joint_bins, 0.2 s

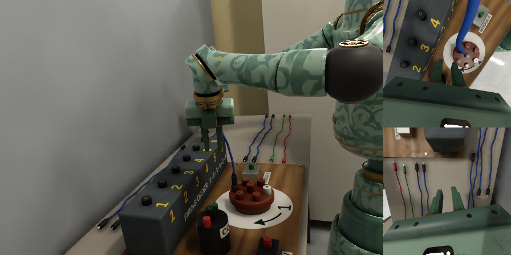R joints 71 16 -53 71 110 -121 -13, 565 -87 982, -3 26 -97, 99 14 1, 21. L joints 73 67 -65 100 122 -102 -19, 479 347 1002, 8 -22 -97, -99 -15 -5, 21. Torso joints 351. Base. Camera 299 1022 1266, 31 -91 -29, -95 -28 -14

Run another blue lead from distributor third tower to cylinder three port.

128 128 128 127 128 128 128 49 128 128 128 128 128 128 128 49 128 129 128 128
